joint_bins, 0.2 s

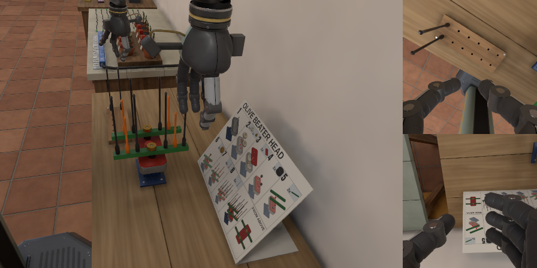R joints 135 52 -134 106 -77 23 46, 504 -356 478, -1 1 -100, 0 100 1, 34, tips 0 -26 145, 23 25 147, 0 26 147, -23 25 147. L joints 112 55 -130 122 -70 0 -92, 416 316 319, -4 7 -100, 42 -90 -8, 19, tips 0 19 145, 23 -100 131, 0 -18 147, -23 -99 132. Torso joints 929. Base. Camera 356 -762 746, 29 76 -59, 95 -30 8

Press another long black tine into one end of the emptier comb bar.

128 128 128 128 128 128 128 69 128 128 128 128 128 128 128 128 128 128 128 128 117 150 129 115 126 117 96 39 128 128 128 128 128 128 128 128 128 128 128 128 128 128 128 128
